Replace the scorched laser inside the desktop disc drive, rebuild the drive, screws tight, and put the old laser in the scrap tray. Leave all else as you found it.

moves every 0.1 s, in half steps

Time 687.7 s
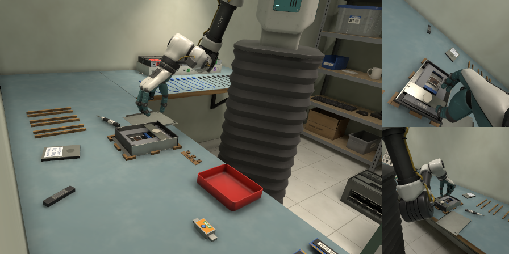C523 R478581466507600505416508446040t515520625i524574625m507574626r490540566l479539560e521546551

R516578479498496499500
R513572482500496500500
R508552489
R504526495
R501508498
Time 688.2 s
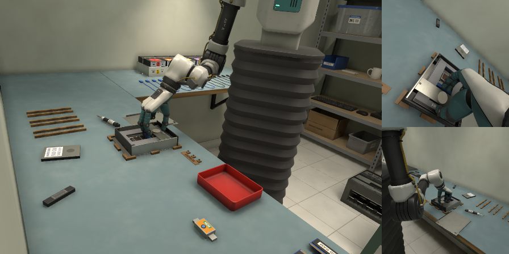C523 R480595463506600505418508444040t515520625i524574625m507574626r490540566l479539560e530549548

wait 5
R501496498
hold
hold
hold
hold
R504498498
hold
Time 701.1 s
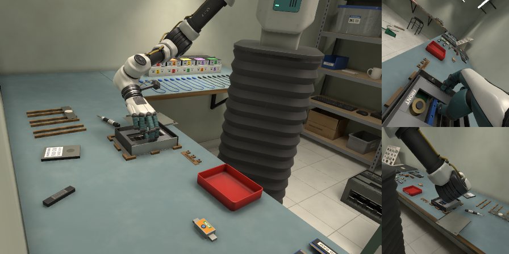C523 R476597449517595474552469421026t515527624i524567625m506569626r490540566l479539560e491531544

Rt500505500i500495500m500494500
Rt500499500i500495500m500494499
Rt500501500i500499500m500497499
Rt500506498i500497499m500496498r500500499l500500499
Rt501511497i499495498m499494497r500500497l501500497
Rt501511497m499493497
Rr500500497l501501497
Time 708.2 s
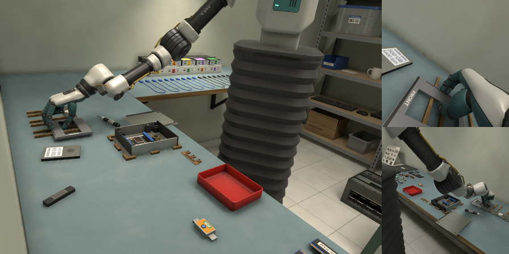C523 R397600464476596483420471447027t515526624i524567626m506569626r490542556l478542551e490532527

Ri500503500m500501500
Rr500498503l500499501
Rr500498506l500498505
Rl500499504
Rl501499506
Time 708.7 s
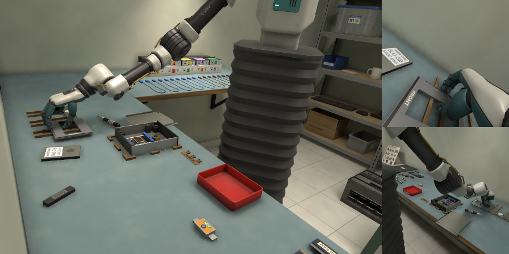C523 R397600464476596483420471447029t515525624i524569626m506570626r490540562l478540555e490532527

Rm500499499r500500502
R503490500r500500502l501499504
R503462500r500500502l500500502
R504436501r500500502
R504450501r500500502
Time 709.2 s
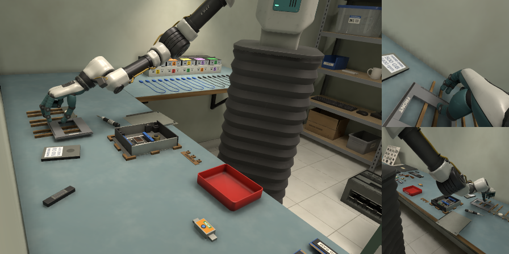C523 R397592464476596484420471447029t515525624i524569626m506568625r490540565l479539559e488531532

R504478501
hold
hold
hold
hold
Rt500498500i500502500
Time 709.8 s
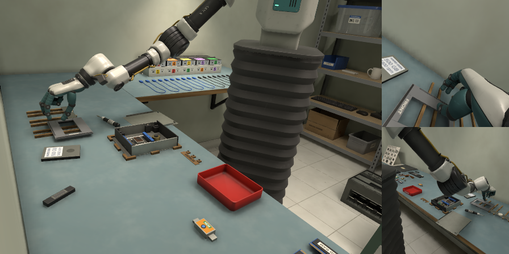C523 R397591464476596483420471447029t515525624i524569626m506569625r490540566l479539560e488530534

Rt500491502i499511502m499493496
Rt500478502i496524502m499479478
Rt500469499i494529499m500477462
Rt500472497i494524496m500486462
Rm501495476
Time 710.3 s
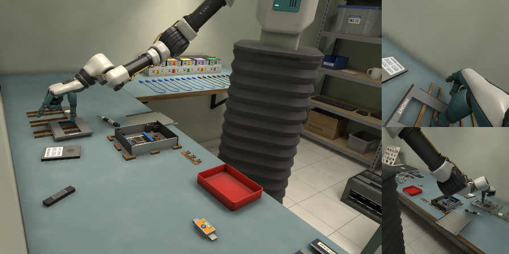C523 R397591464476596483420471447068t514491624i517603625m505544583r490540566l479539560e488530534

Ri497505498m501500488
Rm501499494
Rm500500496
R526492499503486500500t501510501i500491501
R565484496508462499500
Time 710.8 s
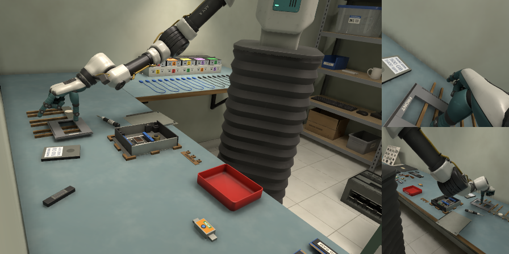C523 R400590464478596483424472441063t515493624i515599625m506544574r490540566l479539560e488530536

R601482495511442498500t500508501i500492501
R621486495512430497500
R626492494512426497500t500507501i500493501m500500499r500500499l500500499
R627494490514424495500t500503500i500498500m500500501r500500501l501500500
R626494489515426496500t500504500i500497500m501500500r499500500
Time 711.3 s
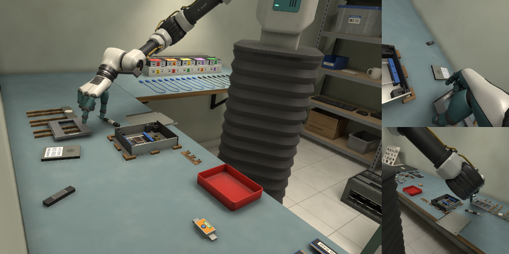C523 R431588462490598485474483405051t515502625i515591626m506543574r490540566l479539559e484521555

R628492488515424496500t500499500i500501500m500500501r500500501
R627494490514424495500t500499500i500501500
R628494488514424495500
R628492488514426495500
R628492488514426495500
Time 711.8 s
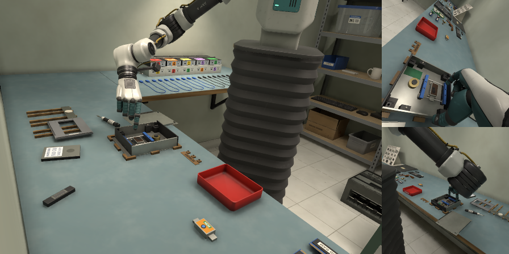C523 R464588460499600494539495408052t515501625i515592626m506543575r490540566l479539560e482519556

R597494490511442496500
R550494493505470496500
hold
R501498498500498500500
R500498500
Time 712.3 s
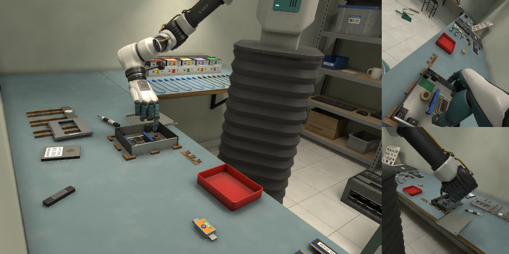C523 R473588459501600498557497418052t515501625i515592626m506544575r490540566l479539560e486525551

hold
R504518498
R504554495
R504566495
R502544497
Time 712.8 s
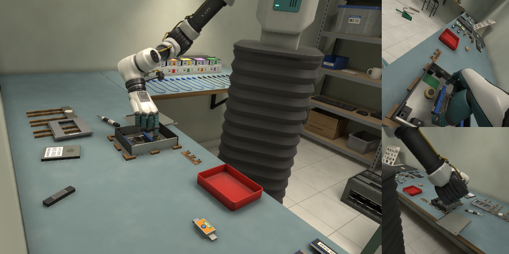C523 R474598459502600498557497418052t515501625i515592626m506544575r490540566l479539560e491531548

R501518498
hold
R503498500
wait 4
R500498497
hold
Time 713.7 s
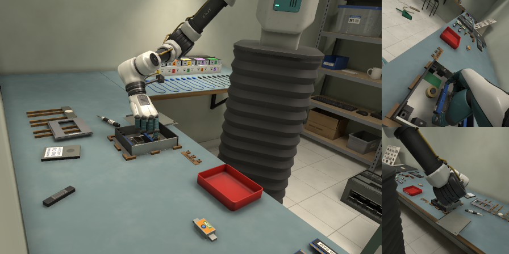C523 R474599458501600498557497418052t515501625i515592626m506543575r490540566l479539560e493533546

R501498498
hold
hold
R502496501
R503496502
hold
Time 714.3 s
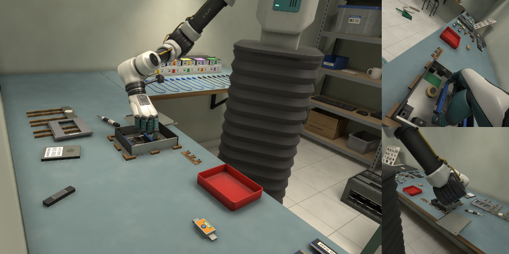C523 R474599459501600498556497418052t515501625i515592626m506543575r490540566l479539560e493533547

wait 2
Rt500504500i500496500
hold
Rt500504500i500496500
Rt500504500i500501500
Rt500504500
Rt500504500i500494500m500500499r500500499
Rt501516500i501482500m500500497r500500497l500500498
Rt501527498i502472498
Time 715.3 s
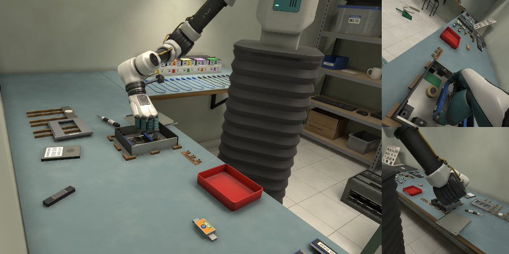C523 R474599459501600498556497418045t515506625i515589625m506544573r490540565l479539559e493533547

Rt501529497i502470497m500500497r500500497l500500497
Rt501530496i502470496m500500497r500500497
Rm500500497r500500497l501501497
Rm500500497r500500497
Rt502530496m500500497r500500497l500501498
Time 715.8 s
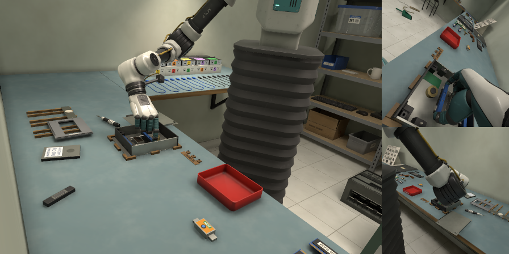C523 R474599459501600498556497418044t515507625i515588626m506544568r490540560l479540555e493533547

R499496502
R498496503m500500497r500501497l500500498
R495498506
R496498509m500500497l500501498
R496496509
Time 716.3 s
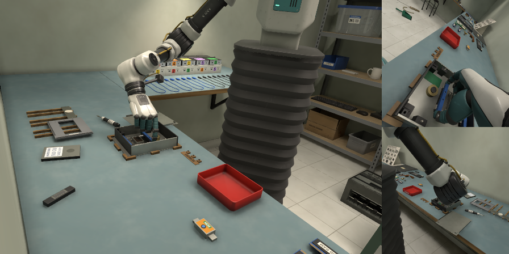C523 R473599459501600497556497417043t515510625i515590625m506544564r490541557l478541552e492532547

R497492508t501526496m500501498r499501499
R498490506
R498490506
R498492506r500502499
hold
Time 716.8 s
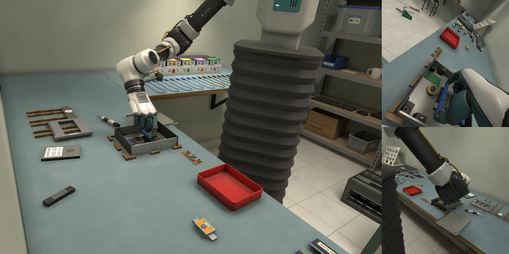C523 R472598460501600498556497417044t515508625i515589625m506545562r490543556l478541551e491531548

hold
hold
hold
hold
R506496495t501525497i502472497
R509492492t501520498i501477498
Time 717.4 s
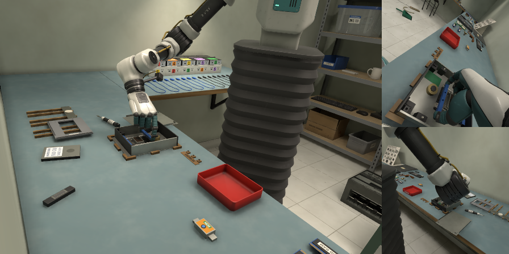C523 R473598460501600498556497418044t515508625i515589625m506545562r490543556l478541551e491531548

R507486490t501517499i501480499
R504478495t501515499i501483500
R502464497t501514499i502485500
R504454498t500512499i501486500
R504466498i501487500
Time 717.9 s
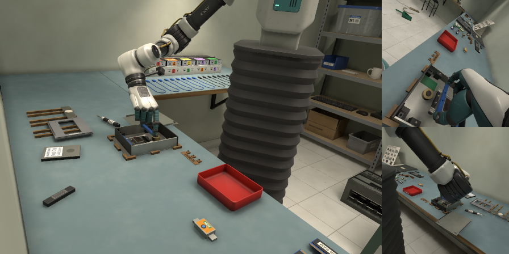C523 R474591459501600498556497418045t515507624i515589625m506545562r490543556l478541551e488528550

Rt500511500
Rt501511500i501488500
Rt501510500i501489500
R497498500501504498500
R468496506501526498500i500490500
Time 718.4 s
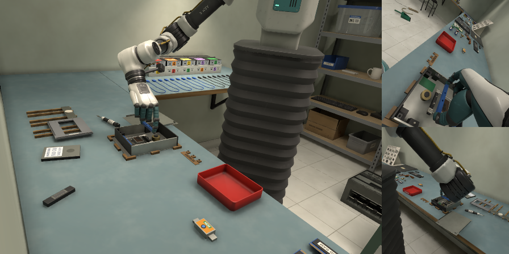C523 R473590459502600498554497416046t515506624i516588625m506545562r490543556l478541551e487527550

R436494512500548500500
R420494518500562500500
R418496516500566500500
R419498515500566500500
R418498516500566500500
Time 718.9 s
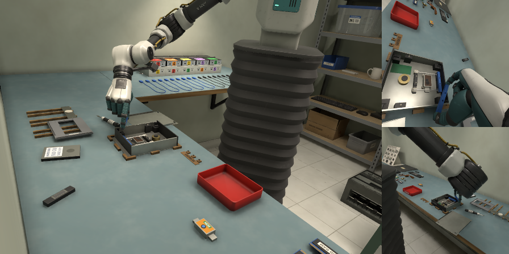C523 R451589463502600497500497400046t515506624i515588625m506545562r490543556l478541551e482519557

R418496516500566500500
R419496515500566500500
R416498515500568500500
R416498515500568500500
R416498515502568501500
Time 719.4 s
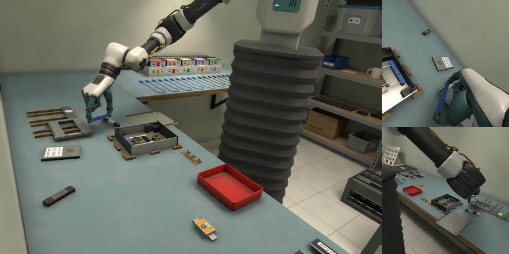C523 R429589468501600496443498418046t515506624i515588625m506545562r490543556l478541551e483520556

R420502513502564501500
R434520511502554501500
R451538509502540501500
R476542505502522501500
R494532501
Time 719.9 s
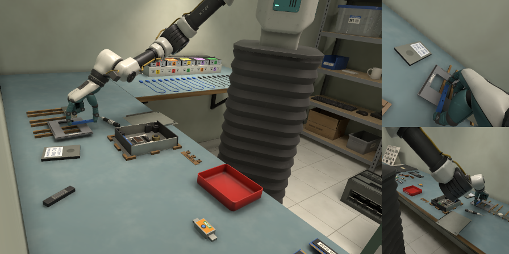C523 R415597470500600497418499443046t515506624i515588625m506545562r490543556l478541551e487528545

R503516500
R506502499
R503496500499500502500
R503496500
hold
R503498500
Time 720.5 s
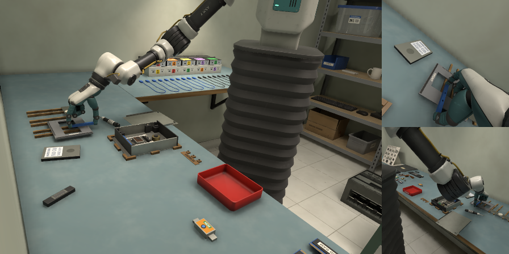C523 R416598470500600496418498443046t515506624i515588625m506545562r490543556l478541551e489530544

R504502501
R506504499
hold
hold
R503498500
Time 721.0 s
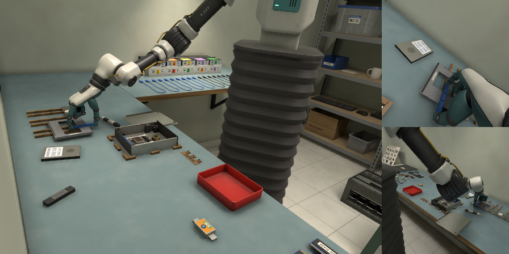C523 R416599470500600497418498443046t515506624i515588625m506545562r490543556l478541551e489530544

hold
Rt500508500i500493500
Rt500503500i500498500
Rt500499500i500501500
Rt500496500i500503500
Rt500495500i500504500
Rt500495500i500504500m500499505r500498504l500499502
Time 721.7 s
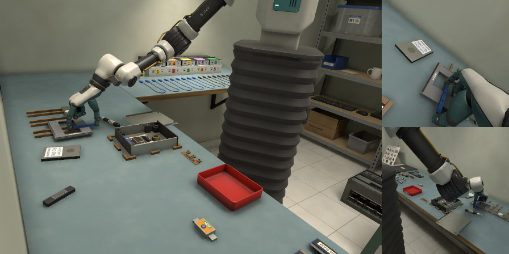C523 R416599470500600497418498443052t515502624i515593625m506545563r490543556l478541551e489531543

Ri500502500m500499506l500498505
Rm500501507r500498507l500499504
Rm500500506r500500504
Rm500500505r500500502l501500502
Rm500499504r500500502
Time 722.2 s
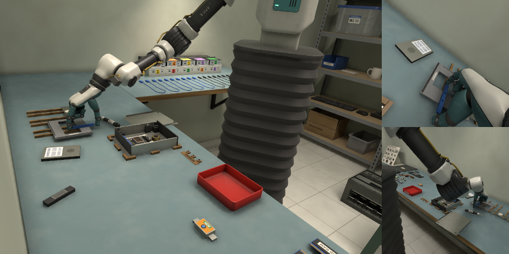C523 R416599470500600497418498443055t515500624i515594625m506544573r490541562l478540557e489531543

hold
Rr500500502l500500502
R501490498r500500502
R501462498
R503436500r500499501
R502450501l501499501
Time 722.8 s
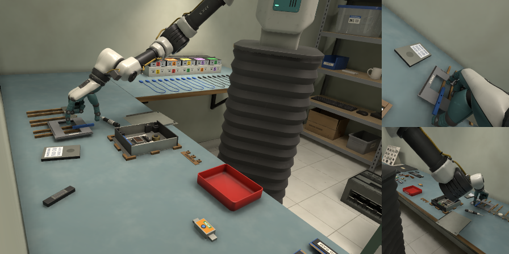C523 R416593470499600497418498443054t515500624i515594625m506543574r490541566l478540559e487527547

R502480501
hold
hold
R528492486500474500500t500502500i500499500
R553486472500446500500t500506501i500494501m500500499r500500499l500500499
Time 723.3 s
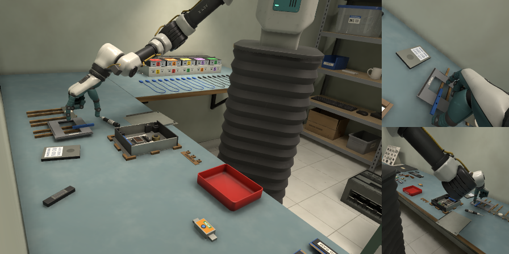C523 R418590469500600497422498438054t515500624i515594625m506543574r490540566l479539560e485525549

R565488466502432501500t500504500i500496500m500501500r500501500l500501500
R568490466500428503500t500504500i500495500m500500499
R569494464499428502500t500499500i500501500m500500501r500500501l500500501
R569496464500426500500t500499500i500501500
R570494462500426500500
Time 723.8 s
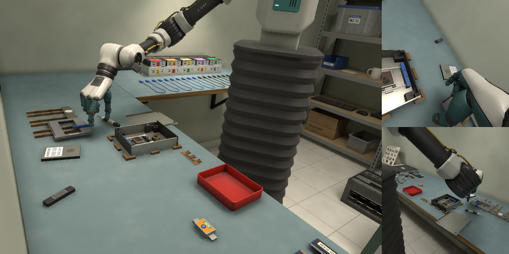C523 R435589460500600497474497404049t515504625i515590626m506544574r490540566l479539560e483522550

R570494462500426500500
R570494462500426500500
R570494462500426500500
R569494464500428500500
R565494466500432500500
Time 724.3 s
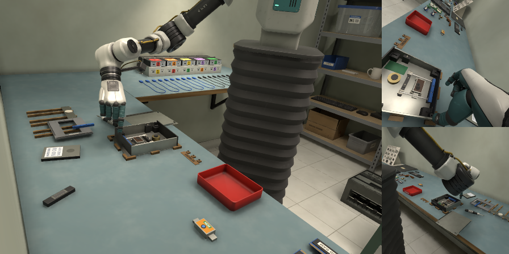C523 R453588451501600498539498408049t515504625i515590625m506544575r490540567l479539560e484527538

R541494478500456500500
R517496490
hold
R500496503500500500500
hold
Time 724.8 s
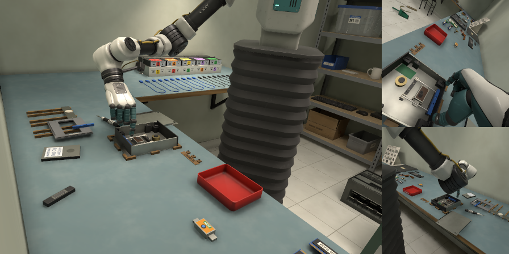C523 R458588448501600498556498418049t515504625i515590625m506544575r490540567l479539560e486529532

R502504501
R504536501
R504564501500502500500
R504556501
R503530502
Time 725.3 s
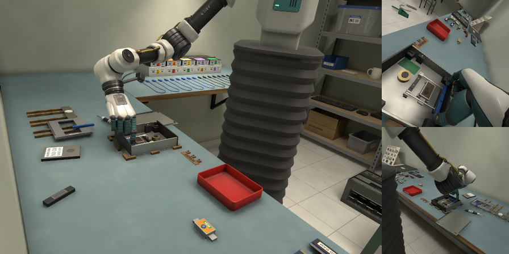C523 R458598448502600498556497417047t515505625i515590625m506544575r490540567l479539560e490532528

R500510503
hold
Rt499498500
hold
Rt499503500i500496500m500500499r500500499
Rt500515500i501484500m500500497r500500497l500500498
Rt500526498i502474498l501500497
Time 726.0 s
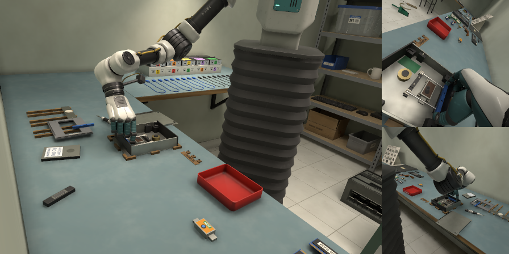C523 R458599448501600498556498417045t516506624i515588625m506544573r490540565l479539560e490532527

Rt501530496i503470496m500500497r500500497
Rt501530496i503470496m500500497r500500497l501501497
Rt501530496m500500497r500500497
Rm500500497r500500497l500500498
Rm500500497r500500497l500500498
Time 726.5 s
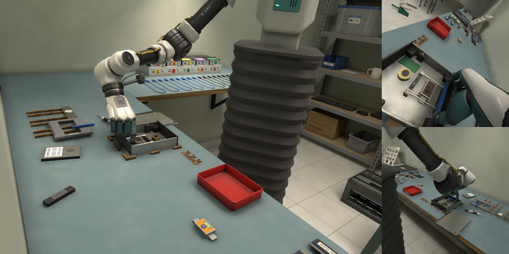C523 R458599448501600498556498417044t516507625i516588625m506544569r490540561l479540555e490532527

hold
Ri502470496m500500497r500501497l500501498
R501502506
R498502509m500500497l500501498
R497502510m500501498r499501499
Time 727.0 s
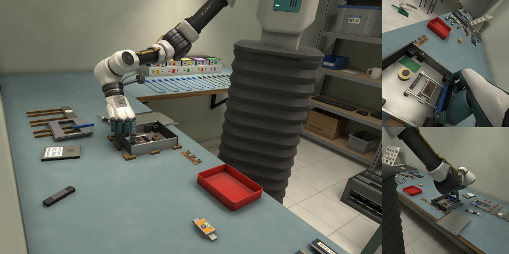C523 R458599448501600498556498417043t516508625i515589625m506544564r490541557l478541552e490532528

R496502512
R497500510
R497498510t501527496r500501499l500501499
R497494508
hold
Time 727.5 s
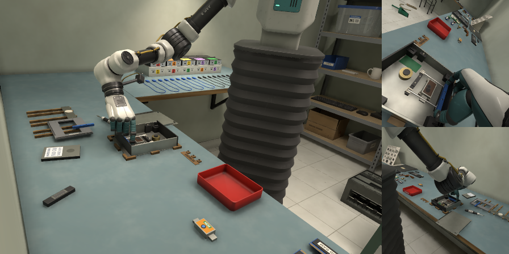C523 R457599449501600498556498417043t516510624i515591625m506545563r490542556l478542551e489531528

R498494506t501525497r500501500
R500494507500500500500
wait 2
R498500506t502530495i503460494
R499504504t503535492i504455491
R498504509t503536492i504454491
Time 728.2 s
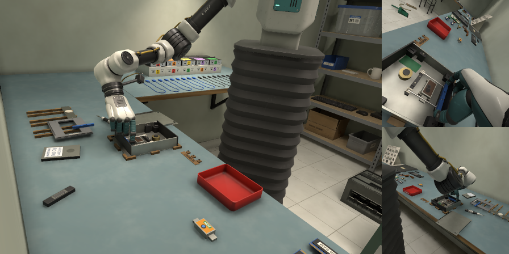C523 R457599449501600498556498417043t516510625i515591625m506545563r490543556l478542551e489532528

R495502514
R495500514i504455492
R496496512
R497492510
R498490509t502532493
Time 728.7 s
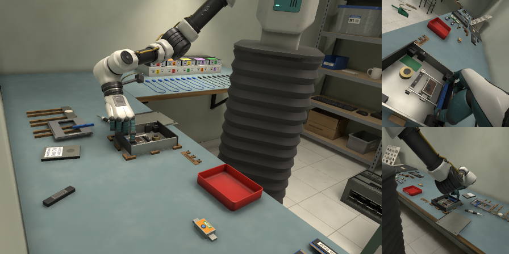C523 R457598449501600498556498417041t516513624i516593625m506545563r490543556l478542551e489531529

R498490509
hold
hold
hold
R498500509
R500506507
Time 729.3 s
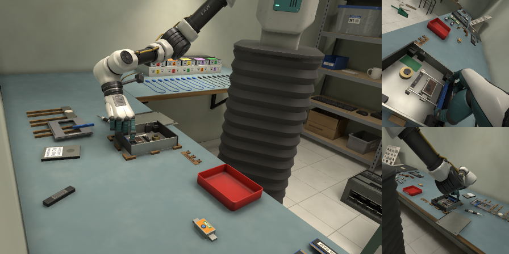C523 R457599449502600498555497417041t516513624i516593625m506545563r490543556l478542551e489531529

R503506500
R508502493
R508502493t503533492i504451490
hold
R506502499t503538492i503456491
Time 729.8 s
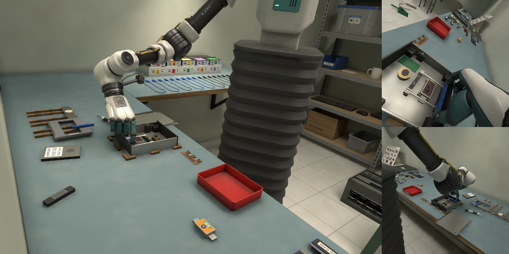C523 R457599448501600498555498417044t517508624i517589625m506545563r490543556l478542551e490532527

hold
R505502504
R501502508
R497500510
R494500515
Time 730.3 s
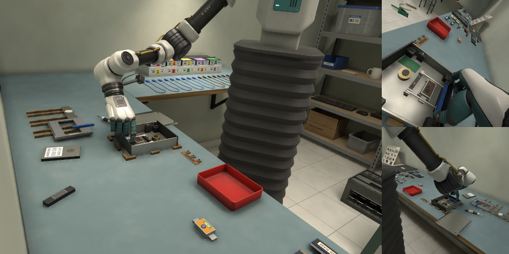C523 R458599448501600498556498417043t516509625i516589625m506545563r490543556l478542551e490532528

R492498517
R495496516
R495494514t503535492i502455492
R496492512
R497490510
